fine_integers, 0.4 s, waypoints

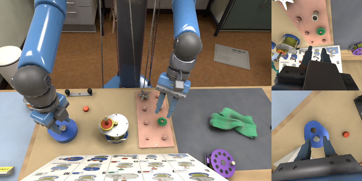R 557 -160 59, 0 0 -100, -95 30 0, 38. L 487 180 102, 45 -15 -88, 31 95 0, 30. Base. Camera 797 95 600, -61 -3 -79, -10 99 4
55741,-16018,5947,18601,-25309,-33,3792,48728,18036,10235,4148,26208,-1081,2969,0,0,0

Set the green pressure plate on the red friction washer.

55780,-16031,5909,18598,-25304,-37,3792,48455,18757,3697,3804,26256,-995,2969,7,4,-1
